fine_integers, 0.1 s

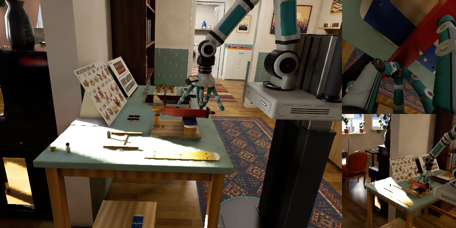R 393 -12 134, 1 -3 -100, -28 -96 2, 7, tips 0 -13 146, 100 -32 140, 7 9 146, -7 8 146, -97 -32 142. Base. Camera 567 1034 455, -3 -94 -34, -100 2 4
39335,-1222,13395,30871,-4331,135,656,0,-1255,14571,9982,-3233,13984,661,887,14629,-664,778,14586,-9726,-3193,14173,0,0,0

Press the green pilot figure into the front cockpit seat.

39337,-1227,13398,30868,-4332,136,0,0,-1355,14570,10034,-3263,13971,661,987,14629,-664,878,14586,-9526,-3093,14273,5,-6,0
